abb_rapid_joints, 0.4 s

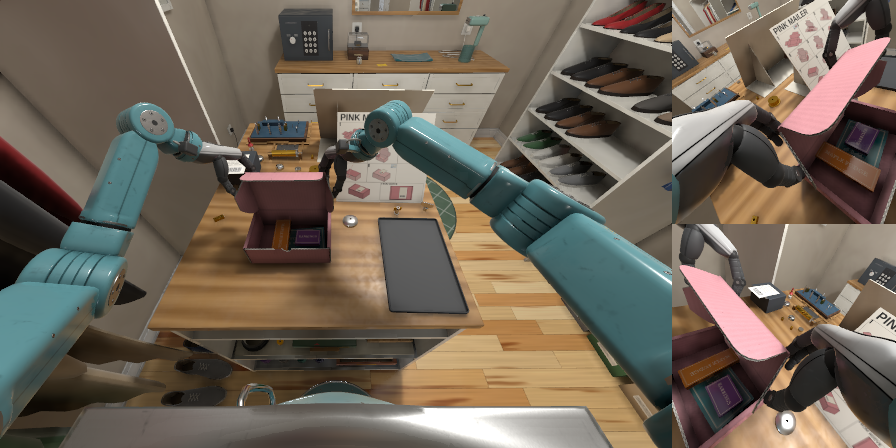R joints 75 15 -65 72 67 -64 31, 575 18 172, -22 28 -93, 89 45 -8, 45, tips 14 16 124, 21 76 125, 4 77 126. L joints 54 29 -19 77 61 -88 -2, 574 235 169, -21 -27 -94, -90 43 8, 44, tips 14 -17 124, 21 -76 125, 4 -77 125. Torso joints 361. Base. Head 0 50. Camera 128 0 553, 64 0 -77, 0 -100 0
T_ROB_R: MoveAbsJ [75.2,14.7,-64.8,72.3,67.3,-64.4,31.3], vmax, fine, tool0;
T_ROB_R: g_MoveTo 44.9;
T_ROB_R: Set_thumb [13.7,16.5,124.3];
T_ROB_R: Set_index [21.4,76.3,125.0];
T_ROB_R: Set_middle [4.2,76.5,125.7];
T_ROB_L: MoveAbsJ [54.0,28.9,-19.0,77.1,61.5,-88.3,-1.6], vmax, fine, tool0;
T_ROB_L: g_MoveTo 44.2;
T_ROB_L: Set_thumb [14.5,-17.1,124.2];
T_ROB_L: Set_index [20.7,-76.0,125.1];
T_ROB_L: Set_middle [3.9,-76.5,125.3];
Set_torso [361.0];
Set_base [0.0,0.0,0.0];
Set_head [-0.1,50.0];

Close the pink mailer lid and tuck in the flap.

T_ROB_R: MoveAbsJ [72.8,16.3,-65.3,79.7,61.9,-61.1,36.5], vmax, fine, tool0;
T_ROB_R: g_MoveTo 43.2;
T_ROB_R: Set_thumb [16.1,17.8,123.7];
T_ROB_R: Set_index [21.5,75.4,125.6];
T_ROB_R: Set_middle [4.2,76.9,125.3];
T_ROB_L: MoveAbsJ [48.2,29.6,-17.1,86.3,61.2,-84.9,1.0], vmax, fine, tool0;
T_ROB_L: g_MoveTo 44.6;
T_ROB_L: Set_thumb [15.7,-17.3,124.3];
T_ROB_L: Set_index [20.7,-76.2,125.2];
T_ROB_L: Set_middle [3.9,-76.2,125.3];
Set_base [-0.1,0.0,0.0];
Set_head [-0.1,49.9];
